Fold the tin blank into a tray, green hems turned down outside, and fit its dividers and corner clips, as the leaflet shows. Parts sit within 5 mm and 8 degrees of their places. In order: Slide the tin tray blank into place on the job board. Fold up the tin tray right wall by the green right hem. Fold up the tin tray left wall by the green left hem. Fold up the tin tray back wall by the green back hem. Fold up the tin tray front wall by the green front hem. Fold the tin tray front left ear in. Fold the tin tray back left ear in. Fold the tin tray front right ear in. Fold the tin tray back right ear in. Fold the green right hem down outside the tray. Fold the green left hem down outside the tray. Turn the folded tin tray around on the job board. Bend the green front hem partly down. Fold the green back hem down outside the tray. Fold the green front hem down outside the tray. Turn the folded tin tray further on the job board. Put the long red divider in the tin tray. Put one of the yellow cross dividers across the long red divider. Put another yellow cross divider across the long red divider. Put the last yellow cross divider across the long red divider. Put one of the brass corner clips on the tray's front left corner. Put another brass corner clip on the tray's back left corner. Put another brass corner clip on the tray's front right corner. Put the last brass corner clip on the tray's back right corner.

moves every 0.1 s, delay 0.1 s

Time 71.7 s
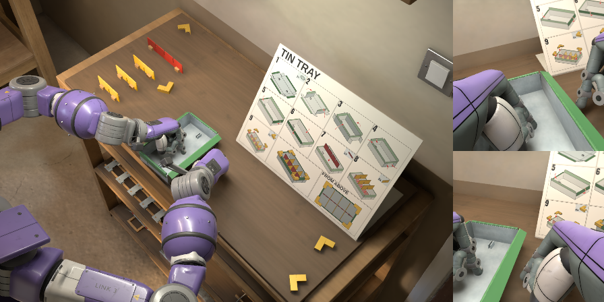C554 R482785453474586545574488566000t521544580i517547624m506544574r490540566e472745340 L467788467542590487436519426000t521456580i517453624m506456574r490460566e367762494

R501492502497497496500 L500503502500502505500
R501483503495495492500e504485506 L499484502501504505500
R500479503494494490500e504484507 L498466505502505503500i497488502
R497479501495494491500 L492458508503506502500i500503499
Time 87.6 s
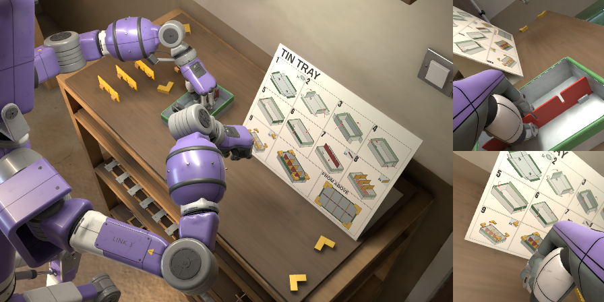C554 R502758440500600500591500542000t521544580i517548624m506544574r490540566e481728355 L480786504505600491428509569000t515460624i523447625m506448625r490458556e390746519

hold
hold
Lt500490497i500505498m499505497r500499500
Lt500497499i500502499m500502499r500499500
Lt500501500i500499500m500499500r500501500
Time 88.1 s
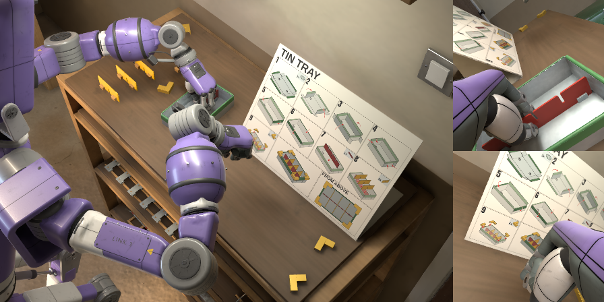C554 R502758440500600500591500542000t521544580i517548624m506544574r490540566e481727355 L480786504505599491428510569000t515460624i523447625m506448625r490457556e390746519

Li500498500m500498500r500501500
Lt500501500i500498500m500498500
Lt500502500i500498500m500498500
Li499498500
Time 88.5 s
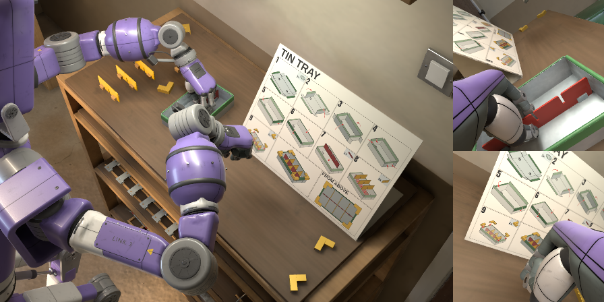C554 R502758440500600500591500542000t521544580i517548624m506544574r490540566e481727355 L480786504505599491428510569002t515462624i524445625m506446625r490458556e390747519

Lm500497500r500501502
L500498500t500502500i500497500m500496500r500501505
L500482500t500502500i501497500m500496500r500501505
L499466501500499500500t500503500i501497500m500497500r500501506
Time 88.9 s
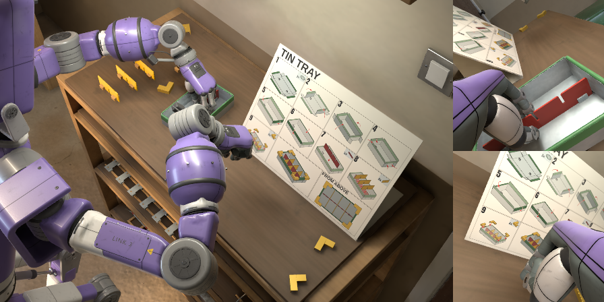C554 R502758440500600500591500542000t521544580i517548624m506544574r490540566e481727355 L480785504505599491428510569007t515464624i523442625m506442625r490459559e390746519

L495463502500496500500t500505500i500495500m500495500r500501505
L488472503500493500500i500496500r500500504
L480484507500488500500
L474496509500484501500e463498521
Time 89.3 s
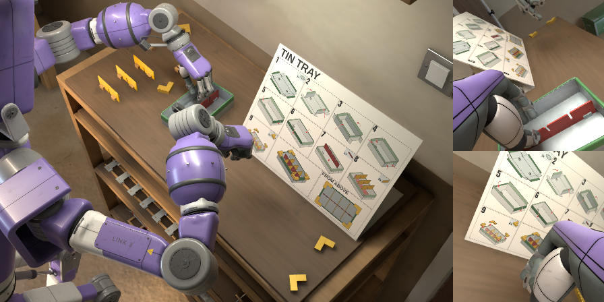C554 R502758440500600500591500542000t521544580i517548624m506544574r490540566e481727355 L476771506506600492423510563017t515469624i523437625m506437625r490460565e386741523

L471501509500483501500
L470501508500483501500
L470501508500483501500
L471501509500483500500
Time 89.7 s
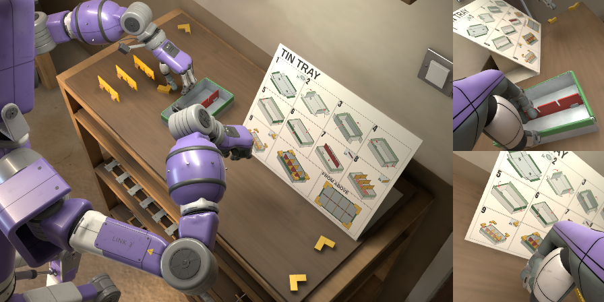C554 R502758440499600500591500542000t521544580i517548624m506544574r490540566e481727355 L463771510507600494409508541018t515469624i524437625m506436625r490459566e369740531

L471501509500482500500
L471501509500482501500
L471501509500483501500
L471501509500483501500
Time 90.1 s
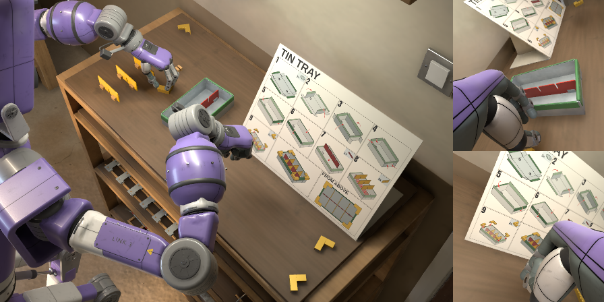C554 R502758440499600500591500542000t521544580i517548624m506544574r490540566e481727355 L451772514508600497401508515018t515469624i524437625m506436625r490459566e354740535

L471501509500482501500
L472501509500483501500
L471501509500482501500e471494499
L471501509500482501500
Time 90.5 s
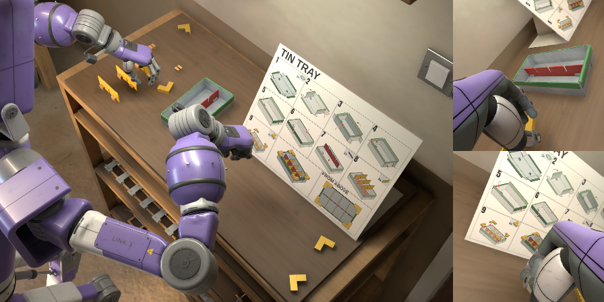C554 R502758440499600500591500542000t521544580i517548624m506544574r490540566e481727355 L438772518508600499401507488018t515469624i524437625m506436625r490459566e340739535

L471501509500483501500
L471502509500483501500
L471501510501482501500
L472500509501483501500
